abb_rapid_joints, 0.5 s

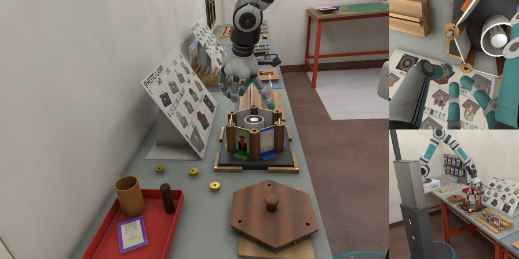R joints 45 25 121 -29 21 -44, 393 -391 171, 7 -31 -95, 91 41 -7, 20, tips 0 -18 147, 111 -36 131, 11 15 147, -11 15 147, -112 -36 130. Torso joints 749. Base. Camera 608 387 502, -8 -87 -48, -98 15 -12
MoveAbsJ [44.8,24.6,120.7,-28.7,21.2,-43.8], vmax, fine, tool0;
g_MoveTo 20.4;
Set_thumb [0.0,-18.2,146.8];
Set_index [111.0,-36.3,130.9];
Set_middle [10.6,15.0,147.0];
Set_ring [-10.6,14.6,146.7];
Set_little [-111.8,-36.3,130.2];
Set_torso [748.6];
Set_base [0.0,0.0,0.0];

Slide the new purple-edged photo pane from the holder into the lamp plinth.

MoveAbsJ [61.4,29.1,110.6,-6.7,29.8,-63.0], vmax, fine, tool0;
g_MoveTo 20.5;
Set_thumb [0.0,-18.0,146.8];
Set_index [112.5,-37.0,129.4];
Set_middle [10.5,15.4,147.2];
Set_little [-112.9,-36.7,128.9];
